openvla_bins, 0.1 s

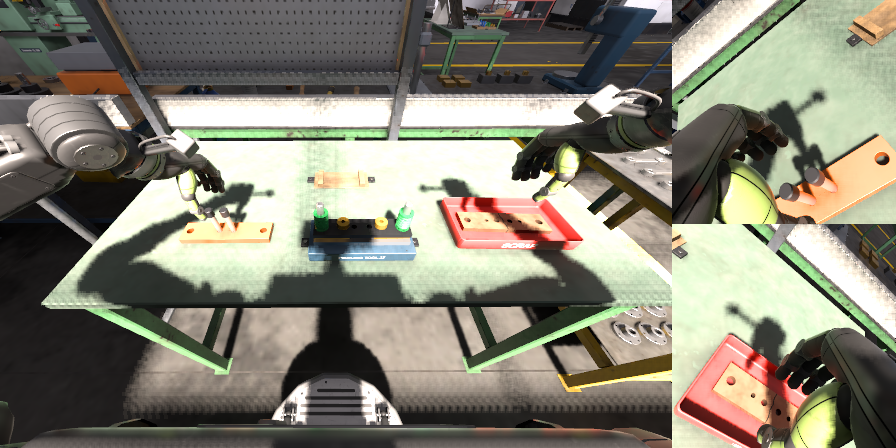R 358 -74 413, 1 67 74, 1 -74 67, 44, tips 15 17 125, 22 77 125, 4 76 125, -13 77 122, -27 79 109. L -267 -51 476, 7 67 74, -3 74 -67, 70, tips 15 -4 124, 21 -89 125, 4 -89 125, -12 -90 121, -28 -92 108. Base. Head 0 48. Camera 438, 0 -67 -74

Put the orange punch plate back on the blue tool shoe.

128 128 128 128 128 128 118 128 128 128 128 128 128 128 128 128 128 128 128 128 128 128 128 132 132 128 130 131 170 128 126 128 128 129 128 128 128 128 128 128 128 128 129 129 128 128 128 128 128
